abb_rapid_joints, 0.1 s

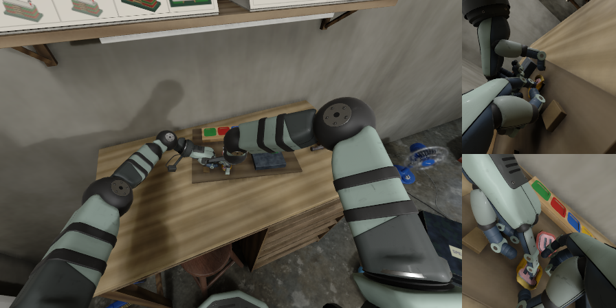R joints 112 8 48 90 48 13 3, 579 -57 25, -1 10 -100, 98 -17 -3, 35, tips 12 7 94, 12 72 94, 5 36 62, -8 34 55. L joints 83 4 38 27 -35 -62 -72, 597 -1 2, -1 -30 -95, 10 95 -30, 0, tips 27 -65 79, 25 -100 98, 5 -34 54, -8 -32 49. Torso joints 679. Base. Head -8 48. Camera 130 -8 591, 66 -9 -74, -14 -99 0
T_ROB_R: MoveAbsJ [112.3,7.8,48.1,89.6,47.6,13.1,3.5], vmax, fine, tool0;
T_ROB_R: g_MoveTo 34.9;
T_ROB_R: Set_thumb [12.4,6.6,93.8];
T_ROB_R: Set_index [12.2,72.0,94.5];
T_ROB_R: Set_middle [5.4,36.2,61.9];
T_ROB_R: Set_ring [-8.1,33.7,55.5];
T_ROB_L: MoveAbsJ [82.6,4.2,38.2,27.0,-34.8,-61.6,-71.8], vmax, fine, tool0;
T_ROB_L: g_MoveTo 0.0;
T_ROB_L: Set_thumb [27.2,-65.4,79.4];
T_ROB_L: Set_index [24.6,-100.1,98.2];
T_ROB_L: Set_middle [4.7,-33.7,54.0];
T_ROB_L: Set_ring [-8.1,-31.7,49.0];
Set_torso [679.1];
Set_base [0.0,0.0,0.0];
Set_head [-7.9,47.9];

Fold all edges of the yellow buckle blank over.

T_ROB_R: MoveAbsJ [112.3,8.1,47.9,89.3,47.3,12.8,3.0], vmax, fine, tool0;
T_ROB_R: g_MoveTo 35.1;
T_ROB_R: Set_thumb [13.1,6.1,93.9];
T_ROB_R: Set_middle [5.4,36.2,62.0];
T_ROB_R: Set_ring [-8.1,33.7,55.6];
T_ROB_L: MoveAbsJ [82.1,2.4,35.9,25.8,-32.8,-61.2,-72.3], vmax, fine, tool0;
T_ROB_L: Set_thumb [27.0,-65.1,79.7];
T_ROB_L: Set_index [22.7,-80.0,105.9];
T_ROB_L: Set_middle [5.0,-33.9,54.7];
T_ROB_L: Set_ring [-8.1,-31.8,48.9];
Set_torso [678.2];
Set_base [0.0,0.1,0.0];
